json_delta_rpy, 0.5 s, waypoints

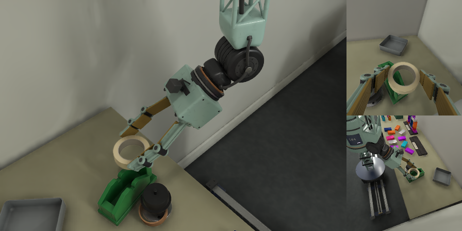R 659 423 142, 34 67 -66, 90 -44 1, 92. Camera 241 676 742, 51 -48 -71, -69 -73 0

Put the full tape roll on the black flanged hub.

{"arm": {"position": {"x": -102.6, "y": 16.9, "z": -17.7}, "rotation": {"roll": 0.3, "pitch": 0.5, "yaw": 0.6}, "grip": 0.51}}
